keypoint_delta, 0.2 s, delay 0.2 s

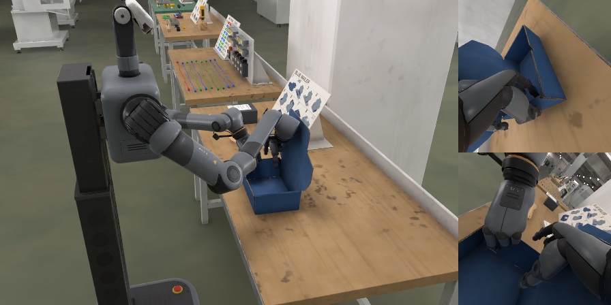R 164 804 1482, -2 100 6, -19 -6 98, 60, tips 17 -5 123, 28 98 125, 6 44 75, -13 40 67. L 86 851 1492, 27 93 25, -46 -10 88, 5, tips 16 -33 122, 25 -65 124, 6 -45 64, -14 -43 57. Base. Camera 907, 0 46 89, 100 1 0

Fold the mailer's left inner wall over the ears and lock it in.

R493518516502501502503501502t500500500i500500499m500500500r500500500 L500501500503500496498499504t504482494i499520492m500500500r500500500 B500500500
